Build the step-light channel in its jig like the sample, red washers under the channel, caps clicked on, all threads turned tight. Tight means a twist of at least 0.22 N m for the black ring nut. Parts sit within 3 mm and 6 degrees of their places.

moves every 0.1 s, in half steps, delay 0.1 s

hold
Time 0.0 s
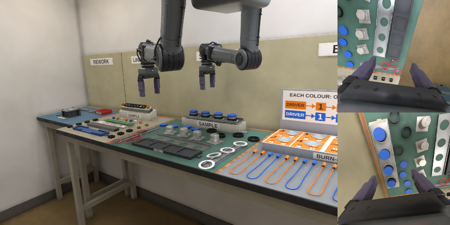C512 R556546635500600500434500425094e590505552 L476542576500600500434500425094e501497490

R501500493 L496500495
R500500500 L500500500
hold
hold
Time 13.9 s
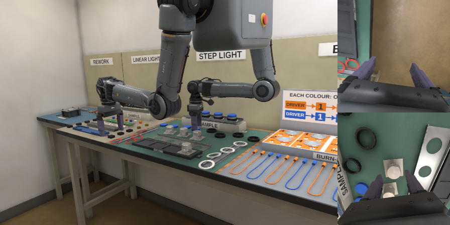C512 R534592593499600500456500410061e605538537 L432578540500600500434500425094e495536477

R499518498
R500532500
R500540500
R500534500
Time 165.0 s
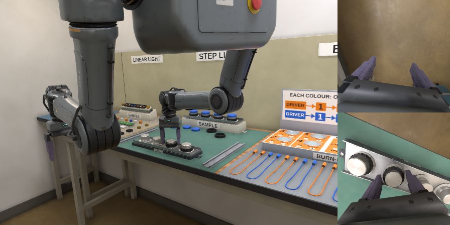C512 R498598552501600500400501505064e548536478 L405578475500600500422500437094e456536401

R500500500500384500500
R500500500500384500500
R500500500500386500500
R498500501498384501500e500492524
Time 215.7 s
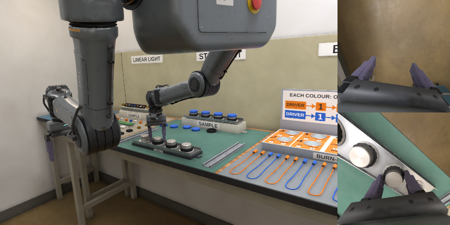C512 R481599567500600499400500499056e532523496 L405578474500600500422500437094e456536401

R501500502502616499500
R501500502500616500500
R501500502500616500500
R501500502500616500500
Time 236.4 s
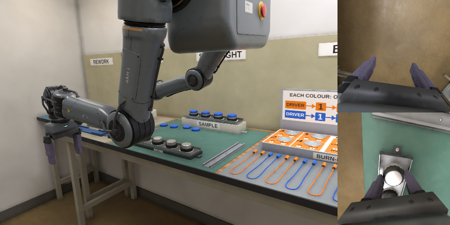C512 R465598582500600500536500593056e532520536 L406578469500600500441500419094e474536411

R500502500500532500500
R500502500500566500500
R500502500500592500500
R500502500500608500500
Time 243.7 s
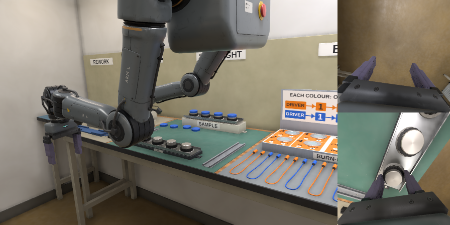C512 R464598582500600500478500402055e526526520 L406578469500600500441500419094e474536411

R502498499500616500500
R500500500500616500500
R500500500498616501500
R502498499498616501500
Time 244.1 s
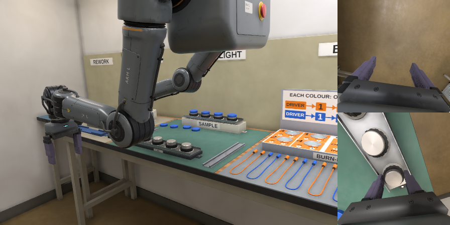C512 R464599582500600500410500456055e518521519 L406578469500600500441500419094e474536411

R502498499500616500500
R500498500499612498500
R499498498498598501500
R499498498500576500510
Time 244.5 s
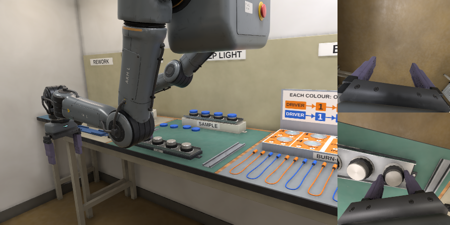C512 R465599582500600500408500540055e510514520 L406578469500600500441500419094e474536411

R500498500500546500509
R500498500
R500498500500476500500
R500498500500438500500
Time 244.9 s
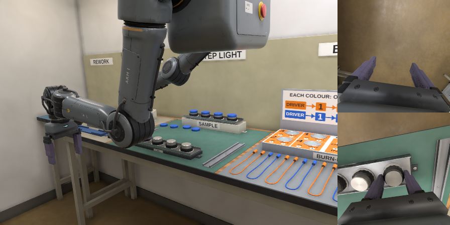C512 R465599582500600500422500562059e507512520 L406578469500600500441500419094e474536411

R502500499500410500500
R501500502500392500500
R500502500500384500500
R500500500500382500500
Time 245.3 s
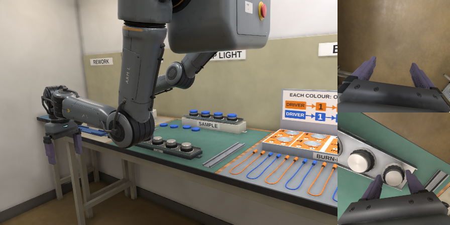C512 R465598582500600500400500495064e512516519 L406578469500600500441500419094e474536411

R500500500500384500500
R500500500500384500500
R500500500500384500500
R500500500500386500500
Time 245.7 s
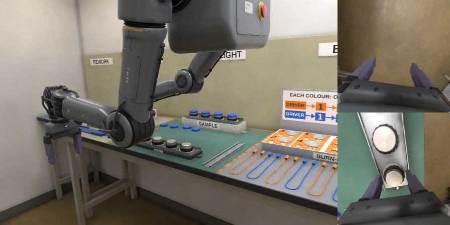C512 R464598582500600500442500419064e520523519 L406578469500600500441500419094e474536411

R500500500500386500500
R500500500498384501500
R500500500499384503500
R500500500501384502500
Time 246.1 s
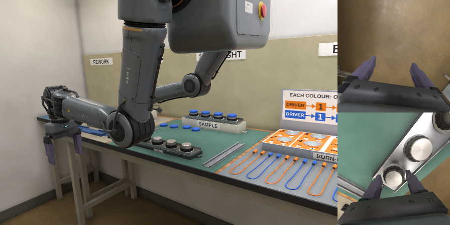C512 R465598582501600500526500404064e527526520 L406578469500600500441500419094e474536411

R500500500500384500500
R498500501498386501500
R499500503499386503500
R500500500501384502500
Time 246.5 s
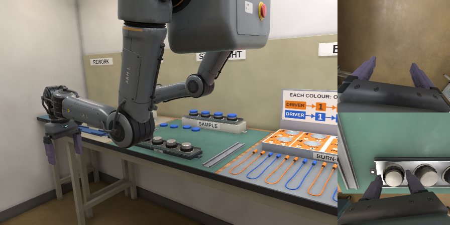C512 R464598582500600500592500460064e532527524 L406578469500600500441500419094e474536411

R502500499500384500500e504492520
R500500500500384500500
R497500499500384500500
R500500500500388500500
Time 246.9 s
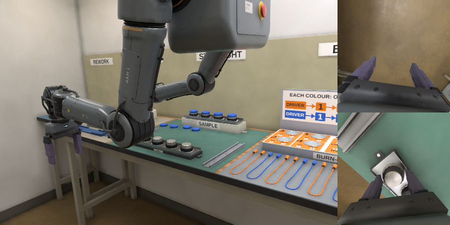C512 R465598582500600501589500546064e533525528 L406578469500600500441500419094e474536411

R500500500498402501500
R500500500498424501487e495482524
R500500500498454501500
hold
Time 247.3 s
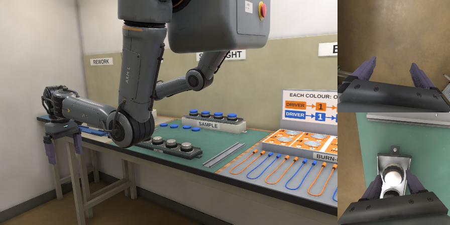C512 R465598582500600500540500591064e533521535 L406578469500600500441500419094e474536411

R500500500500526500500
R498498501500562500500
R498498501500590500500
R498498501500608500494e500524461
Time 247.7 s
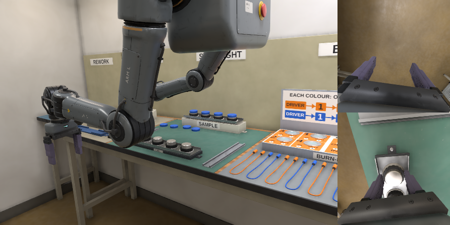C512 R465599582500600500564500577057e533522534 L406578469500600500441500419094e474536411

R499498503500616500500
R501498502500616500500
R501498502500616500500
R501498502499616498500
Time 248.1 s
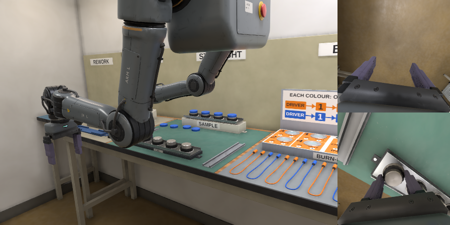C512 R464599582499600500600501500057e533526527 L406578469500600500441500419094e474536411

R501498502499616498500
R501498502500616500500
R503498501500616500500
R503498501499616498500
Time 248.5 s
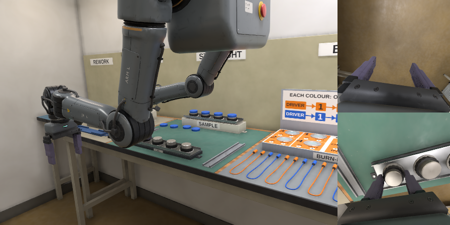C512 R464599582499600500562501422057e531527522 L406578469500600500441500419094e474536411

R501498502499616498500e471490489
R503498501500616500500
R503498501500616500500
R502498499497618499500
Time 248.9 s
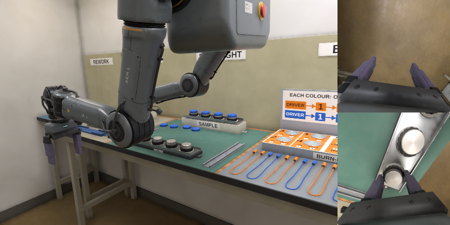C512 R464599582499600501478501402057e526526519 L406578469500600500441500419094e474536411

R502498499497616499500
R502498499500616500500
R502500499500616500500
R502500499498616501500
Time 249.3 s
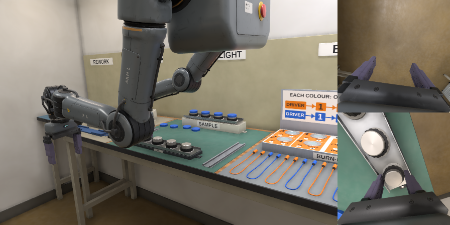C512 R465599582500600501410500456057e518521519 L406578469500600500441500419094e474536411

R500498500498616501500
R499498498500612500500
R499498498500596500500
R500498500498576501510
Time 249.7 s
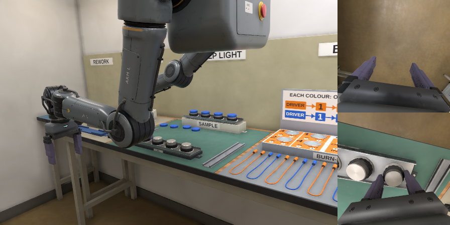C512 R465599582500600500408500540057e510514519 L406578469500600500441500419094e474536411

R500498500500548500508
R500498500500520500500
R500498500500506500500
hold
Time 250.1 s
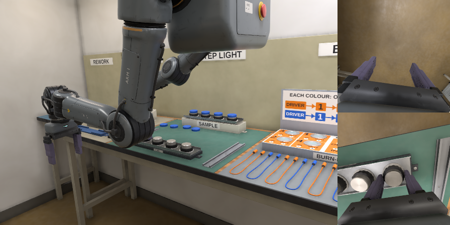C512 R465599582500600500425500566059e507512520 L406578469500600500441500419094e474536411

hold
hold
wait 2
R500500500500468500500
R500500500500434500500
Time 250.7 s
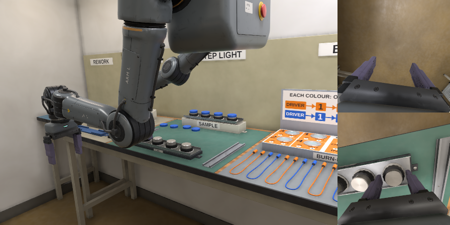C512 R465599582500600500423500563065e507511520 L406578469500600500441500419094e474536411

R502502499500408500500
R500500500500392500500
R500500500500386500500
R500500500500384500500
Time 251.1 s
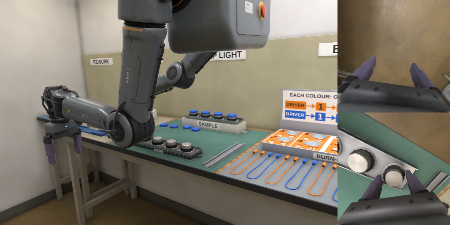C512 R465599582500600500400500495065e512516519 L406578469500600500441500419094e474536411

R500502500500384500500
R500502500500384500500
R500500500500384500500
R500498500498386501500
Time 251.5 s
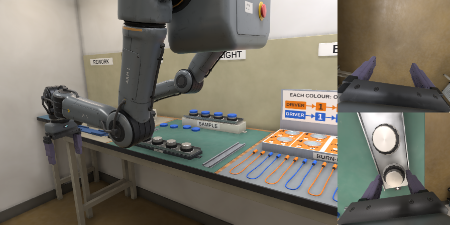C512 R465599582500600500442500419065e520522519 L406578469500600500441500419094e474536411

R500500500498386501500
R500500500501384502500
R500500500501384502500
R500500500500384500500
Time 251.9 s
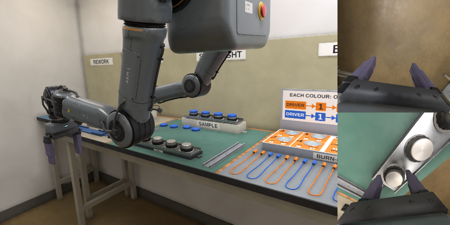C512 R465599582500600500527500404065e528527520 L406578469500600500441500419094e474536411

R499500503498386501500
R500500500498386501500
R500500500501384502500
R499500498501384502500e507494516
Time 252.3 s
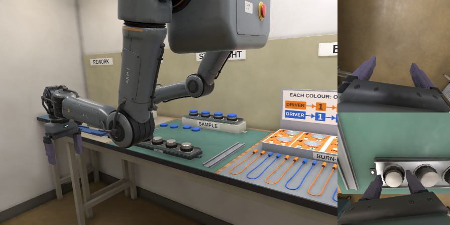C512 R465599582500600500592500460065e532527524 L406578469500600500441500419094e474536411

R500500500498386501500
R497500499498384501500
R498500501500384500500e500486530
R500500500500388500500
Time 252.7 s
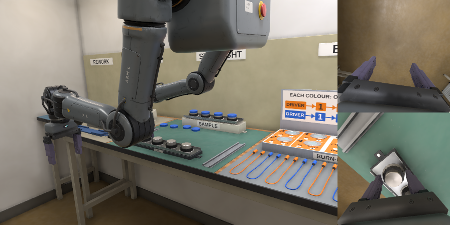C512 R465599582500600500589500547065e533525529 L406578469500600500441500419094e474536411

R500500500498402501500
R500498500498424501486
R500498500500454500500
R500500500500486500500
